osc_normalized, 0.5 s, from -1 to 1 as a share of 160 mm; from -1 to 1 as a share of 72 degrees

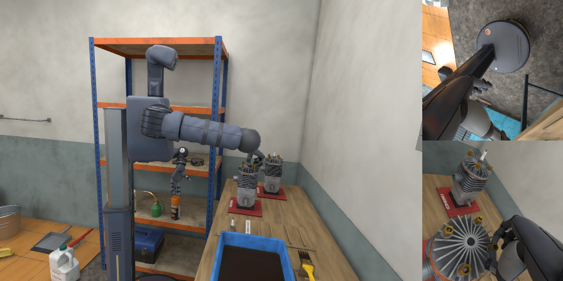R 580 56 254, 0 0 -100, 98 19 0, 2, tips 17 35 106, 19 59 108, 7 45 63, -10 42 56, -22 41 51. L 199 150 119, 26 -88 -40, 57 -20 80, 96, tips 15 12 123, 21 -106 124, 4 -106 125, -13 -107 122, -28 -104 102. Base. Camera 116 -969 602, 20 96 -18, 98 -19 5

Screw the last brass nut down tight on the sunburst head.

[-0.003, 0.002, 0.001, -0.001, 0.002, -0.045, 0.99, 0.000, 0.000, 0.000, 0.000, 0.000, 0.000, 0.000, 0.000, 0.000, 0.000, 0.000, 0.000, 0.000, 0.000, 0.000, 0.000, 0.000, 0.000, 0.000, 0.000, 0.000, -1.00, 0.000, 0.000, 0.000, 0.000, 0.000, 0.000, 0.000, 0.000, 0.000, 0.000, 0.000, 0.000, 0.000, 0.000, 0.000, 0.000, 0.000, 0.000]
